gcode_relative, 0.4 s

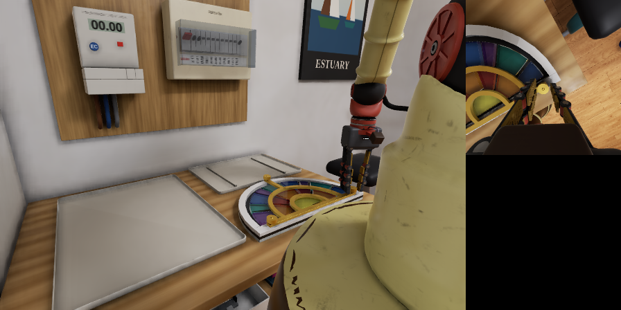R 210 -515 56, 0 0 -100, -78 -63 1, 32. Base. Camera 92 251 361, 57 -76 -30, -80 -60 0

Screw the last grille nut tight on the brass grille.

G91 G1 X-0.1 Y-0.3 Z-0.2 A0.1 B0.0 C46.3 S32.3
